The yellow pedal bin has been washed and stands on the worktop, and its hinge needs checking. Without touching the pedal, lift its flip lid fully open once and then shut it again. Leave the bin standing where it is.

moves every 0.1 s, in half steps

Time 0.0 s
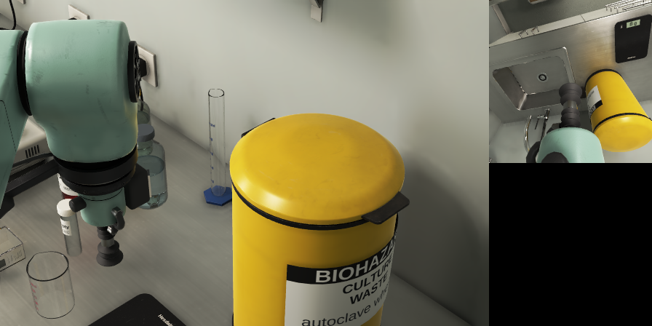C537 R469629389500600500432500574040e455596297

R498498499
R504504515502500497500
R514516539508500491500
R523524562512500486500
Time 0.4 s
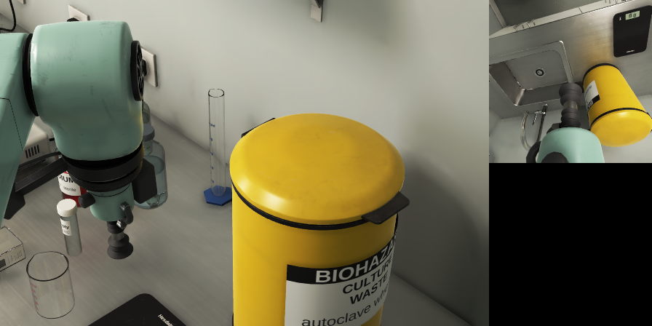C537 R472631394504600504432500574040e456596300

R529528578516500484500
R532530588517500482500
R533530590518500481500
R534530591518500481500
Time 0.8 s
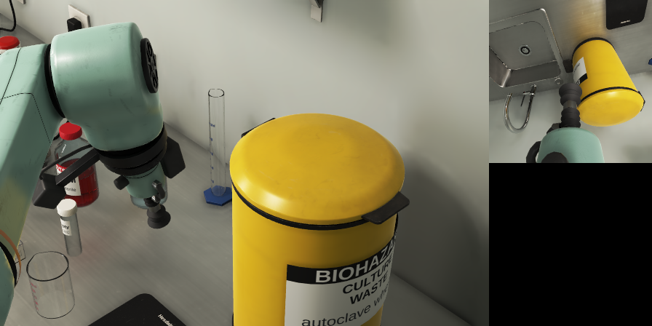C537 R479638414518597516432500574040e456595312

R534528591518500481500
R533528590518500481500
R534530589520500482500
R534532589520500482500
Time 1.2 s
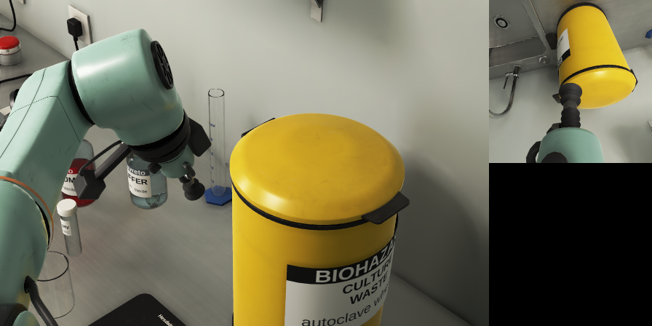C537 R488645434531591528433500574040e458596325

R535534587519500479500
R537538584519500479500
R538544579520500482500
R537544567517500482500
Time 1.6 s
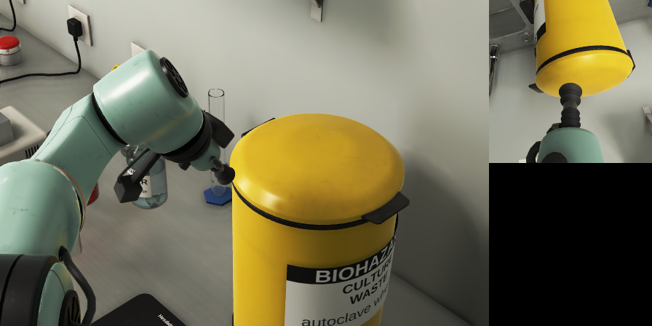C537 R496655453543581539433500574040e459599339

R530542548515500486500
R519528525510500492500
R506510509
R500500500501500498500
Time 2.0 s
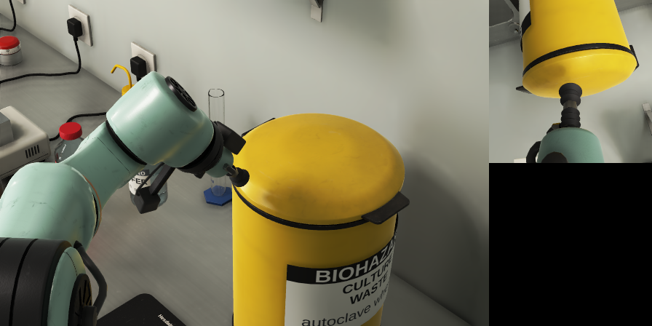C537 R500660458547577543433500574040e460601345

R499498497
hold
hold
R499496497
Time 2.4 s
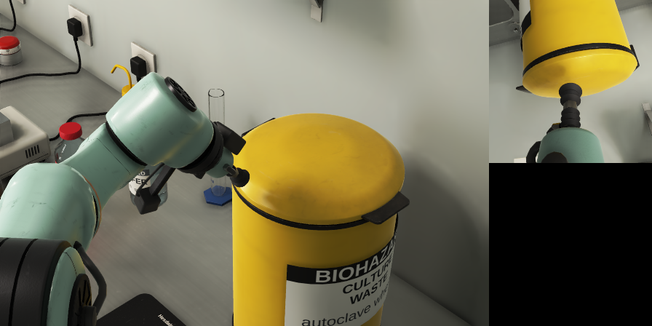C537 R500660458548577543433500574040e460601345

R499494494
hold
hold
R500502500
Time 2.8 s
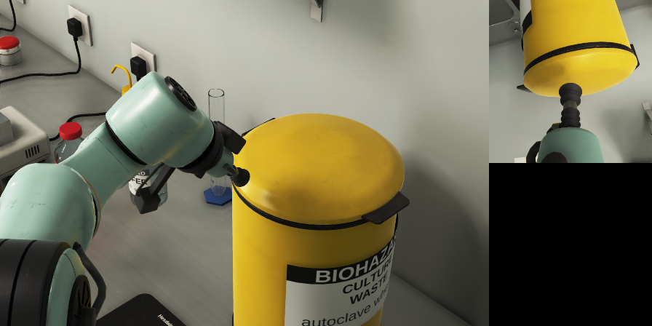C537 R500660458548577543433500574040e460601345

R510520510
R521538519
R521540519
R516532516
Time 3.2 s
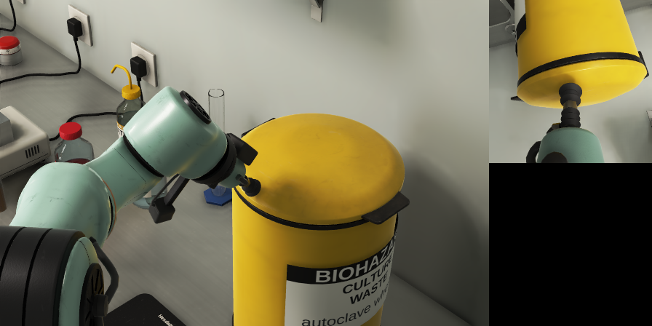C537 R504667462548577543433500574040e461603350

R512520511
R509514508500500500460
R505506503
R502502501
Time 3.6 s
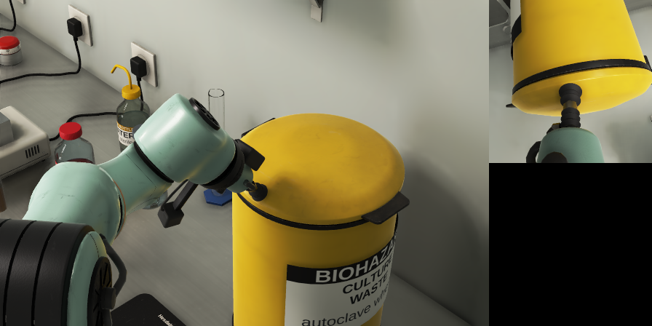C537 R506670464548577543433500574000e462604353

R501500498
hold
hold
hold
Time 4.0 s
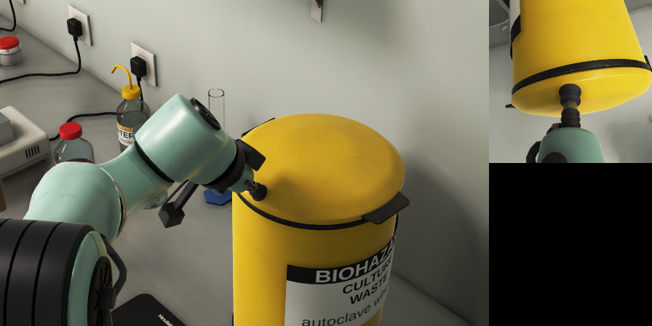C537 R506671464547577543433500574000e462605354

hold
R497490498495500494500
R496478499487500487500
R493468503480500479500
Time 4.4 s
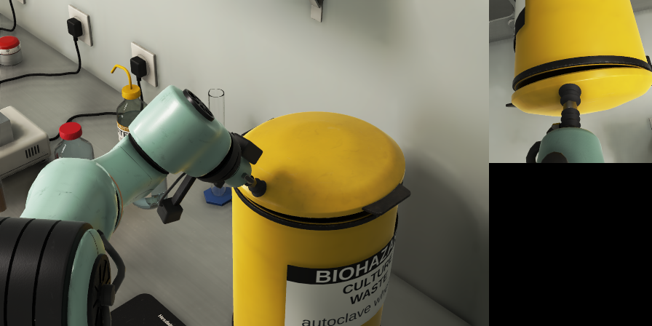C537 R506668464552576538433510574000e462605355

R492460504477500477500
R490458508475500476500
R488460511474500475500
R487462513474500475500
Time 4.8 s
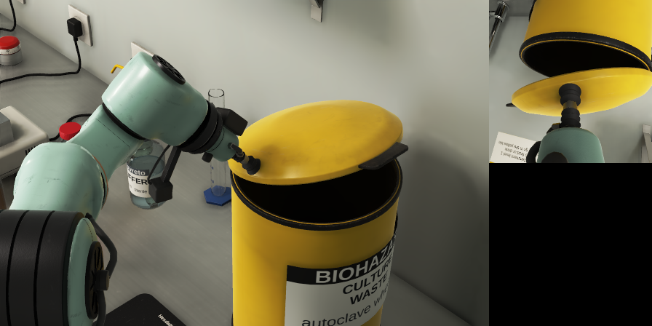C537 R504660466566572523437536569000e460608361

R485462514474500475500
R484464516474500475500
R483466518475500476500
R482468519475500476500
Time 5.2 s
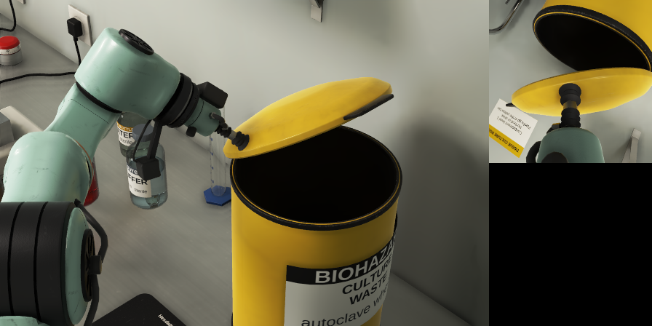C537 R500653470578562509446560559000e456613369

R483470522474500475500
R480472522474498475500
R480474522474498475500
R480478522475500473500
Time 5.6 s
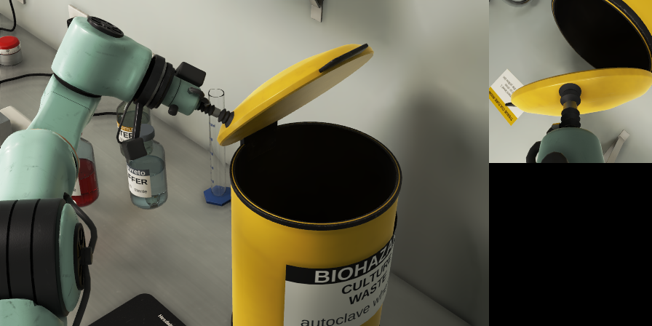C537 R496647475588547498459579545000e452620379

R479480524475500473500
R477482526474500475500
R477484526474500475500
R475488526474498475500
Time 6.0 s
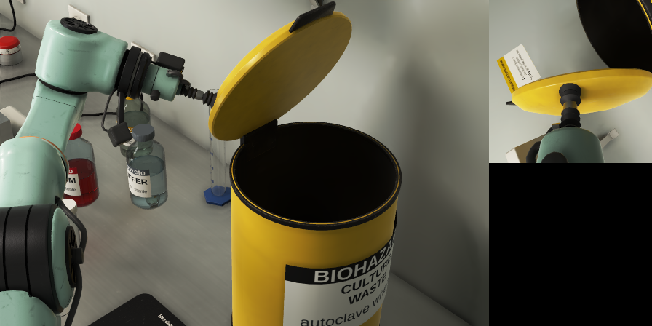C537 R490644481595528490475593527000e448631389

R475490526474498475500
R475494526475500476500
R475496526475500476500
R474500528474498475500
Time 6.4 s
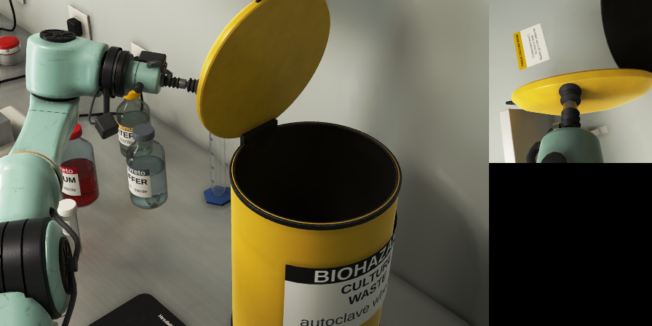C537 R485642487599508487493599507000e444642397

R475502526474500475500
R478504521479500478500
R479504517484498484500
R483502510491498492500
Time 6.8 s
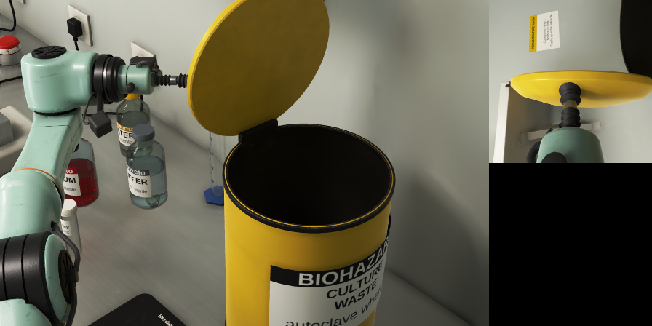C537 R482643492599493486506600493000e441653403

R489500502
hold
hold
R497498491510502507500
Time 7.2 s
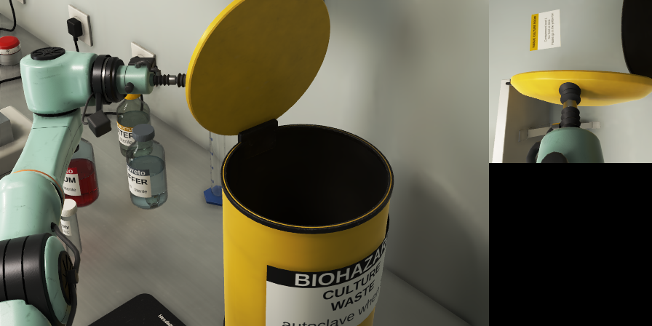C537 R481643492599493486506600493000e441654403

R504498483520506516500
R510498478524508519500
R513496477524508519500
R512496479524510519500
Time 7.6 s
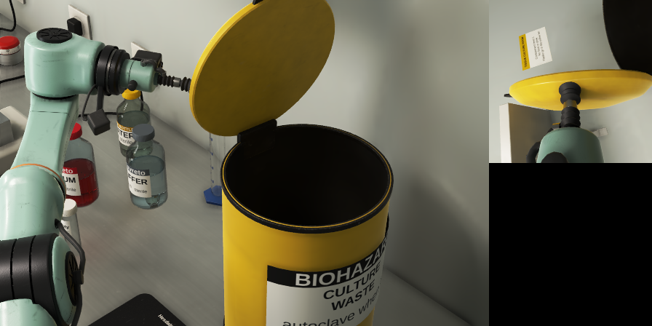C537 R483643488598510480492599511000e443654404

R512496479522510517500
R509494484515506510500
hold
hold
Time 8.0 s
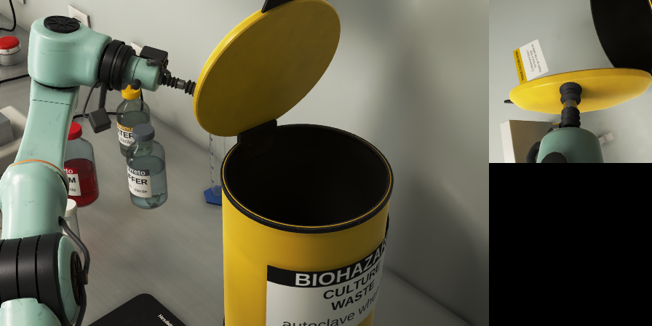C537 R484644487596518478486597519000e444654404

R498490492
R498486489502498501500
R496486481502494501500
R496488471500490500500
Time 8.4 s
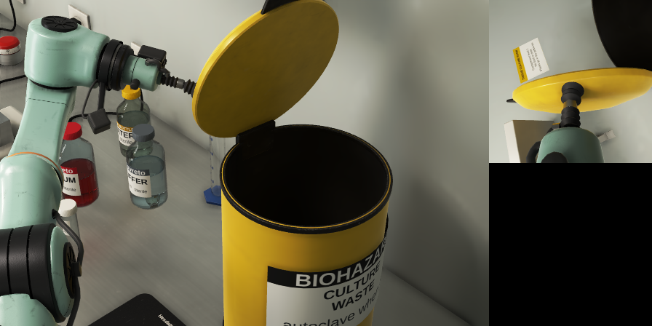C537 R484642485597518481485597519000e443647400

R496494463500488500500
R496496463500488500500
R497496466500490500500
R499498473500490500500
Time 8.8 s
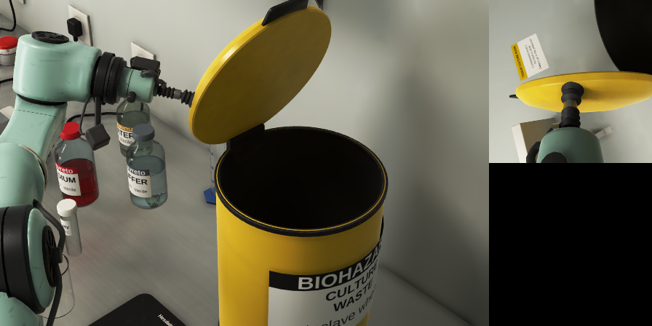C537 R484642478598518490484597518000e443631388

R500498483
R498496492
hold
R498496496500500500500
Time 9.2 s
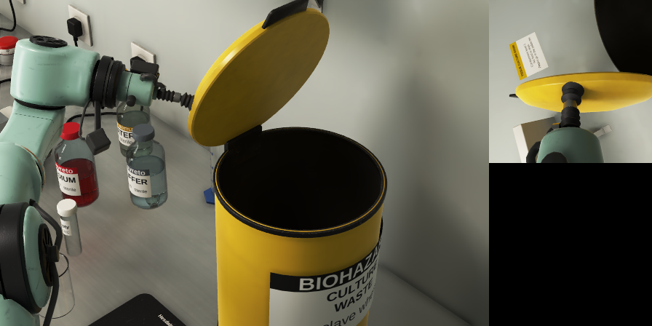C537 R484642477598518491483597517000e443628386

R499496494
R497496486500496500500
R494496477500490500500
R493496468500486500500
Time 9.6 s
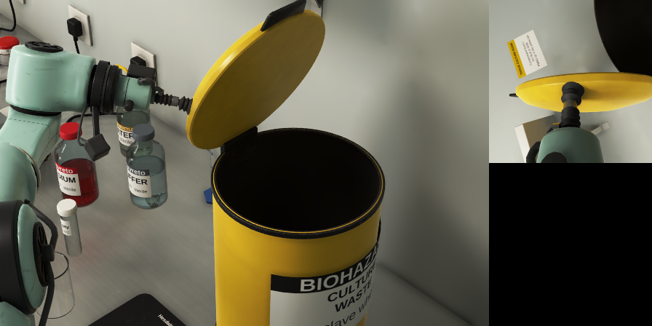C537 R483642474598519496482597517000e443624382

R492496466500486500500
R494496469500488500500
R497496476500490500500
R497496486
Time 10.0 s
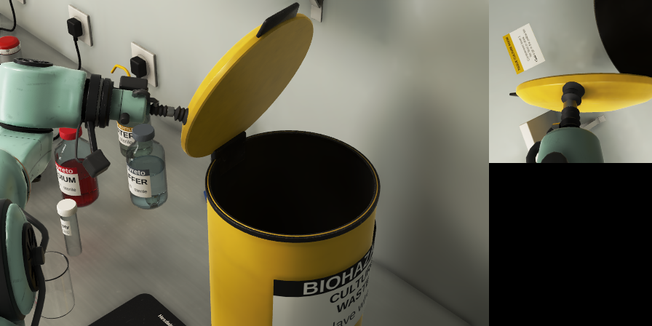C537 R482642469598519505481597515000e444617373

R498496492
hold
hold
R487498508500502500500
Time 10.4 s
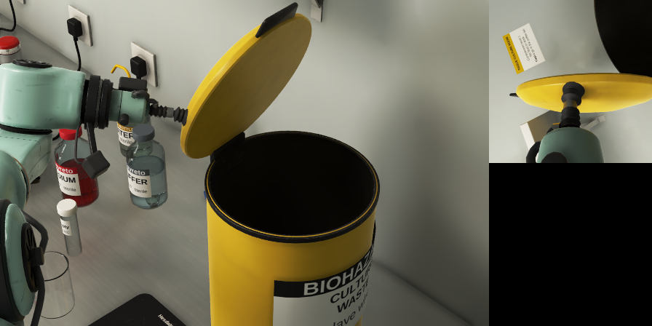C537 R482642469598519505481597515000e444616372

R475498519499504497500
R469502525491502489500
R471504521484502481500
R473506518483500479500
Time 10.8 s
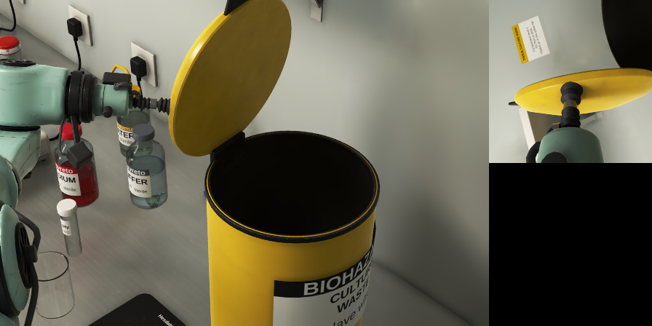C537 R476642474600509502491599508000e440622378

R476508517483500479500
R477510516483500479500
R481510514485500483500
R487508508489500488500
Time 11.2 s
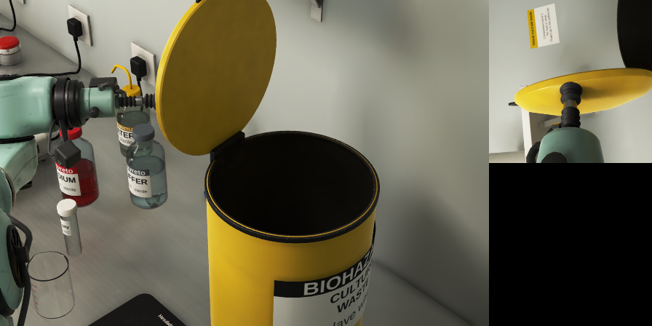C537 R471642478600495502505600497000e437627383

R492508504491500492500
R496506502
hold
R501506498498500499500
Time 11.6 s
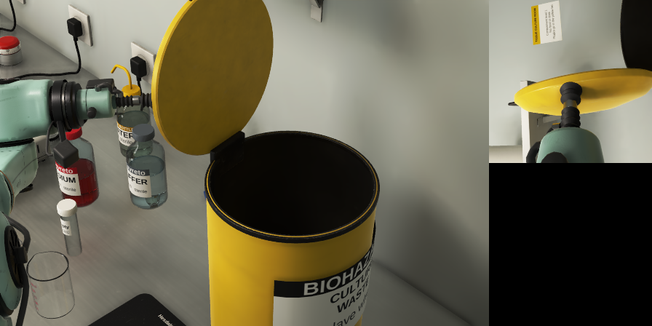C537 R470642478600492502508600494000e436628384

hold
R502504497499500502500
R508502491504500508500
R517498482511500515500
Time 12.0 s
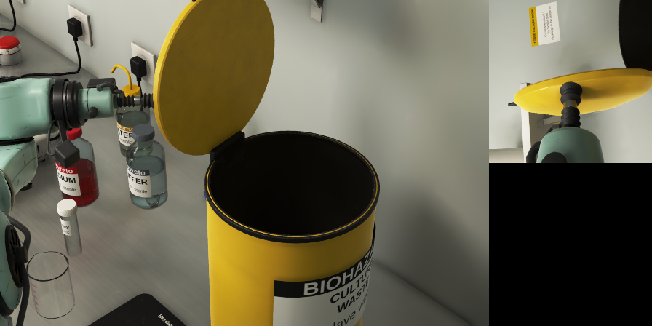C537 R471642477600496502504600497000e436627383

R527498475519500522500
R532498471521500526500
R535502471521500529500
R535504471523500530500
